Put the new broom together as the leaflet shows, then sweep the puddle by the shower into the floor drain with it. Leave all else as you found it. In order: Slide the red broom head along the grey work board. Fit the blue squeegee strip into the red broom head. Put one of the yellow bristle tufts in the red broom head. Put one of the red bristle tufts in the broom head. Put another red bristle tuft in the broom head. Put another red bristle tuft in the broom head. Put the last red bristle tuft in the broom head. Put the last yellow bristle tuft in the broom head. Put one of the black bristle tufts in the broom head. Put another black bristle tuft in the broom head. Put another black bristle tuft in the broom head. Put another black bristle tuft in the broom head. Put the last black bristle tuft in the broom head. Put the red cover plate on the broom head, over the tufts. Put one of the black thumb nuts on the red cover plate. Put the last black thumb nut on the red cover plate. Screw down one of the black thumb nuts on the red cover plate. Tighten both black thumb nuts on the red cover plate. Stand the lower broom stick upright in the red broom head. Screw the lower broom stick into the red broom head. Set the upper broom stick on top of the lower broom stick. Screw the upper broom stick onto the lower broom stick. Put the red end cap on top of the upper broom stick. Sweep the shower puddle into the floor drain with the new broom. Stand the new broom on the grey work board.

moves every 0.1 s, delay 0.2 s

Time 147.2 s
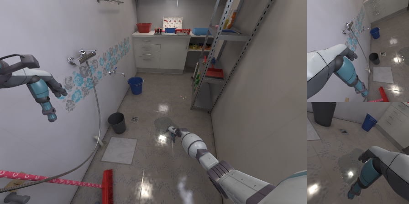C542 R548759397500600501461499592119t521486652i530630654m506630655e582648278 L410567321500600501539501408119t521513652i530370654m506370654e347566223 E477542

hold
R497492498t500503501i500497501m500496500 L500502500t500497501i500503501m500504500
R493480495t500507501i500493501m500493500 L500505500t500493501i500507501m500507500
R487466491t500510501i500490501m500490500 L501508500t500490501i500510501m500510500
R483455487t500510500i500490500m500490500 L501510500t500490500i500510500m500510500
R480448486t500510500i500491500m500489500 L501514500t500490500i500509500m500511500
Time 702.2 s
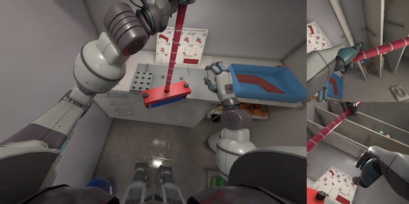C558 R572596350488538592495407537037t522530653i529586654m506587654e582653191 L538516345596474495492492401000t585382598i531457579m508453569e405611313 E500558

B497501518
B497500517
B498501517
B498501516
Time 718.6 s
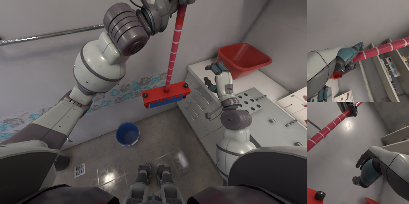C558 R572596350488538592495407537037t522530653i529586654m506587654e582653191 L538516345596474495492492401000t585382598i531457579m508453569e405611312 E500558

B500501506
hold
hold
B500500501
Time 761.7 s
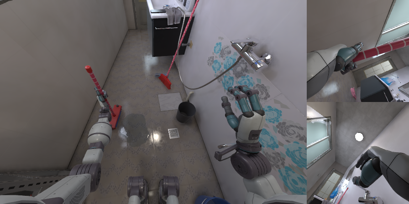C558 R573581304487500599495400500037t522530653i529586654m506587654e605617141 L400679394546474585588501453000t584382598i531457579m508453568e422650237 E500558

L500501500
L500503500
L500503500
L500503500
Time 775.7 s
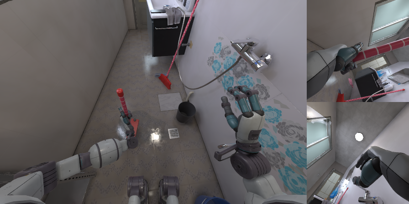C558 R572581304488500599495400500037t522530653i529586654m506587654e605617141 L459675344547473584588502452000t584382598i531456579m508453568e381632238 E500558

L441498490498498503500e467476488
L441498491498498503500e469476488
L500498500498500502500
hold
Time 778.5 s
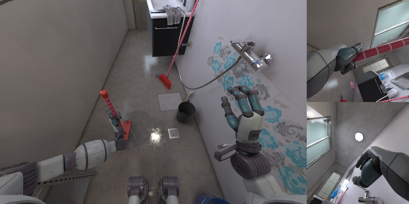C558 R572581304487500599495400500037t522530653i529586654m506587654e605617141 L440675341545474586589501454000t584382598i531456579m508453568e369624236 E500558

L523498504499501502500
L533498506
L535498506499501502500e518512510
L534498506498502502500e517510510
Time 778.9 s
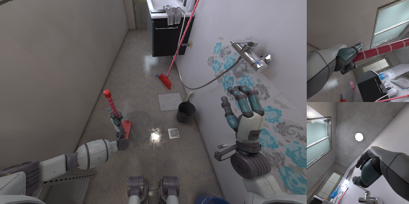C558 R573581304487500599495400500037t522530653i529586654m506587654e605617141 L444675342545474585589502453000t584382598i531456579m508453568e372626237 E500558

L528498505e514508509
L516498503
Li500499497
L500498500
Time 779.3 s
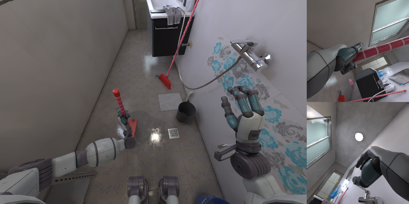C558 R572581304487500599495400500037t522530653i529586654m506587654e605617141 L458675344547474584588502452000t584382598i531456579m508453568e380631240 E500558

hold
hold
hold
Le503504491
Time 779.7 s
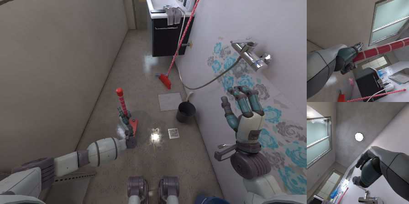C558 R572581304487500599495400500037t522530653i529586654m506587654e605617141 L459675344547474584588502452000t584382598i531456579m508453568e380631240 E500558

L501498500e506510478
Le511516465
Le513517461
Le516517459
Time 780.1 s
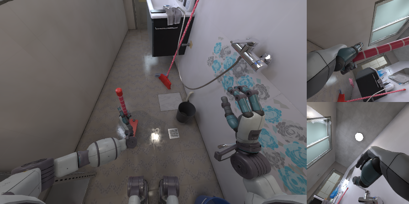C558 R572581304487500599495400500037t522530653i529586654m506587654e605617141 L459675344547474584588502452000t584382598i531456579m508453568e381632237 E500558

Le521522448
L501499500e521522449
Le541534418
Le544532420
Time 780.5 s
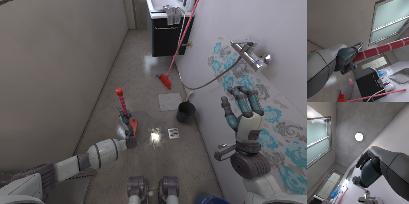C558 R572581304487500599495400500037t522530653i529586654m506587654e605617141 L459675344547474584588502452000t584382598i531456579m508453568e382633235 E500558

Le535521444
Le532518453
L500499501e532519453
L500498500499500502500e574534413
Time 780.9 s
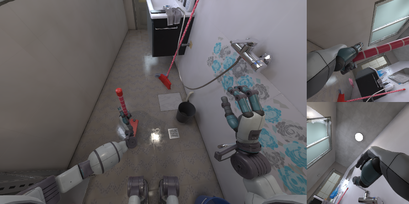C558 R572581304487500599495400500037t522530653i529586654m506587654e605617141 L459675344547474584588502452000t584382598i531456579m508453568e387639222 E500558

L499500497e580531416
Le563518445
Le544510468
Le535507478
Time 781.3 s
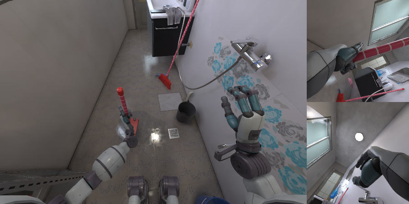C558 R572581304487500599495400500037t522530653i529586654m506587654e605617141 L460674345548473584587502451000t584382598i531456579m508453568e406648201 E500558

Le537507477
L501498499e537507477
Le537507478
hold
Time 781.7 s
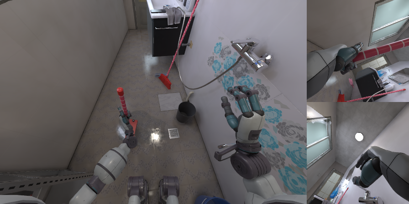C558 R572581304487500599495400500037t522530653i529586654m506587654e605617141 L459675344547474584587503452000t584382598i531456579m508453568e414649195 E500558

hold
hold
hold
L495498511
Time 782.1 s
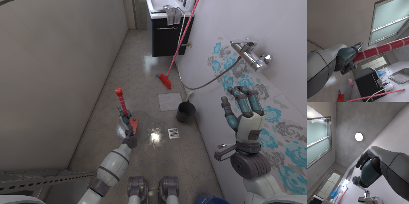C558 R573581304487500599495400500037t522530653i529586654m506587654e605617141 L459675344547474584588502452000t584382598i531456579m508453568e419650192 E500558

L487498524498501502500
L479498539
L475498546498501502500
L472498551498501502500
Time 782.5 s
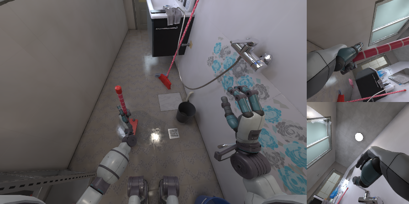C558 R572581304487500599495400500037t522530653i529586654m506587654e605617141 L456675349547474584587502451000t584382598i531456579m508453568e417651195 E500558

L470498550498502503500
L466499546
L461499542
L456499536497500502500
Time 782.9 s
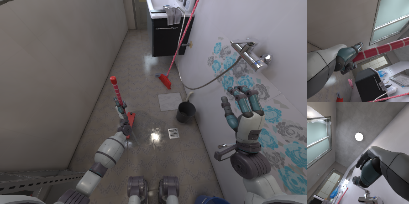C558 R572581304487500599495400500037t522530653i529586654m506587654e605617141 L444675370550474583586502449000t584382598i531456579m508453568e411650216 E500558

L452499531
L448499524497501502500
L446500519
L445500515
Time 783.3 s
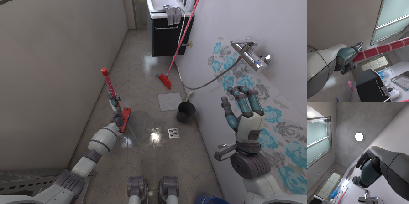C558 R572581304487500599495400500037t522530653i529586654m506587654e605617141 L426675384550473582586502448000t584382598i531456579m508453568e402645229 E500558

L444500513
L443499512
L445501511498500503500
L454509509
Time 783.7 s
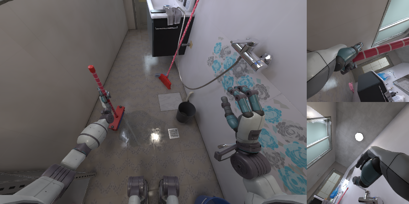C558 R572581304487500599495400500037t522530653i529586654m506587654e605617141 L407675390551473582585501447000t584382598i531456579m508453568e394641234 E500558

L465518507
L483522504
L498519502
L505511500
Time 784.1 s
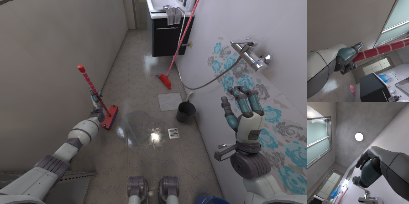C558 R572581304487500599495400500037t522530653i529586654m506587654e605617141 L387681393552474581585502447000t584382598i531456579m508453568e389635246 E500558

L503503500
L501500500498500501500
hold
hold
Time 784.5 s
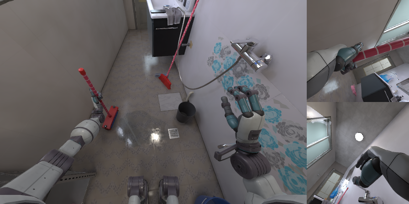C558 R572581304487500599495400500037t522530653i529586654m506587654e605617141 L387685394551474582585502447000t584382598i531456579m508453568e391636248 E500558

L514501501
L528503502
L542503503e513510499
L547504503498501501500e516510499
